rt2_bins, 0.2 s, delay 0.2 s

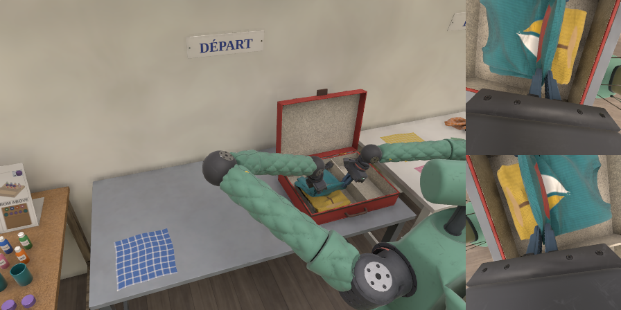R 610 -185 122, 17 35 -92, 98 -13 13, 8. L 622 -42 123, 10 -37 -93, -99 9 -14, 8. Base. Camera -199 786 1192, 71 -33 -62, -41 -91 1

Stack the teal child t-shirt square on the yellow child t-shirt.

0 124 129 119 128 130 129 245 124 129 119 129 132 128 245 128 128 128
